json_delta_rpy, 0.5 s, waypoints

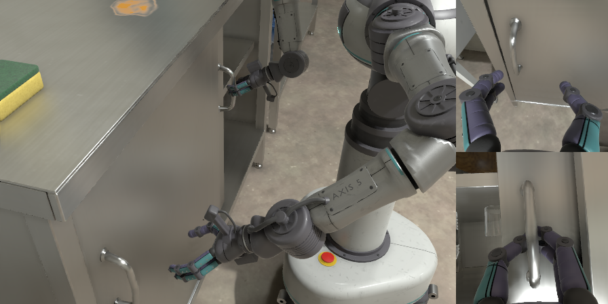R 366 -37 634, 86 9 -49, -10 99 0, 0, tips 0 -3 95, 8 3 96, -8 -2 94. L 264 522 692, 86 4 -50, 5 -100 0, 60, tips 0 36 96, 8 -35 97, -8 -35 97. Camera 80 917 1206, 23 -76 -61, -96 -29 0

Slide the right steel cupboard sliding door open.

{"right": {"position": {"x": -3.8, "y": 21.8, "z": 0.1}, "rotation": {"roll": -0.1, "pitch": 0.4, "yaw": 1.4}, "grip": 0.01, "thumb": {"thumb_x": 0.0, "thumb_y": 11.9, "thumb_z": -6.8}, "index": {"index_x": 0.0, "index_y": -13.0, "index_z": -7.0}, "middle": {"middle_x": 0.0, "middle_y": -5.5, "middle_z": -3.0}}, "left": {"position": {"x": -0.4, "y": 0.0, "z": 0.0}, "thumb": {"thumb_x": 0.0, "thumb_y": -0.1, "thumb_z": 0.0}, "index": {"index_x": 0.0, "index_y": 0.2, "index_z": -0.2}, "middle": {"middle_x": 0.0, "middle_y": -0.3, "middle_z": 0.0}}}
